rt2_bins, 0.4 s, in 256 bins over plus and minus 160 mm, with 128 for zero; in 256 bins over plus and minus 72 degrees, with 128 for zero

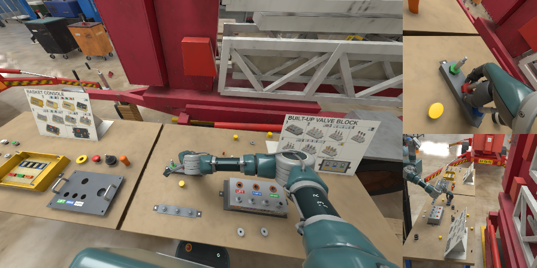R 444 163 48, 0 1 -100, 82 57 1, 23, tips 15 26 124, 24 65 126, 6 64 125, -10 40 61, -21 40 56. Base. Camera 131 14 699, 64 13 -76, 19 -98 0

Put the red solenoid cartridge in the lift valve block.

0 116 116 168 127 128 137 233 127 128 128 128 128 128 128 128 128 128 129 125 127 128 126 128 128 128
